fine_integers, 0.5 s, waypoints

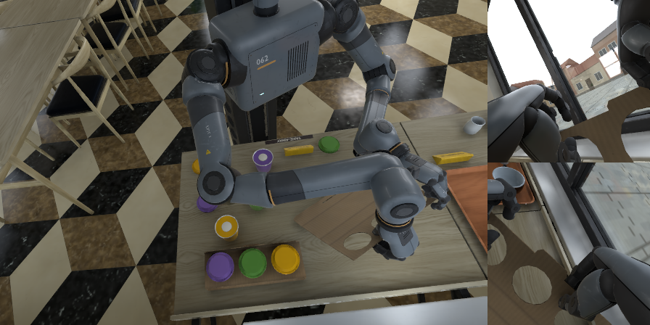R 606 -41 214, -35 -1 -94, 93 15 -35, 0, tips 17 37 124, 24 53 125, 6 52 124, -13 49 121. L 612 110 218, 70 -9 -71, -71 -19 -68, 13, tips 17 -26 108, 26 -67 109, 6 -44 72, -13 -40 66. Base. Camera 643 -367 881, -52 19 -83, 50 86 -11
60563,-4058,21360,-18615,-21661,3524,0,1675,3726,12351,2396,5257,12503,560,5246,12350,-1276,4935,12144,61199,10990,21774,-19463,16744,-8883,1307,1725,-2582,10800,2576,-6672,10907,560,-4406,7241,-1310,-3989,6557,0,0,0

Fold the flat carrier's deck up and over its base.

60572,-4064,21349,-18630,-21678,3509,41,1799,4978,11953,2306,4459,12200,560,5238,12308,-1281,4597,11981,59728,11244,22900,-19032,17208,-8726,1870,1725,-2034,10798,2627,-7234,10908,560,-4427,7438,-1331,-3992,6614,0,0,-2
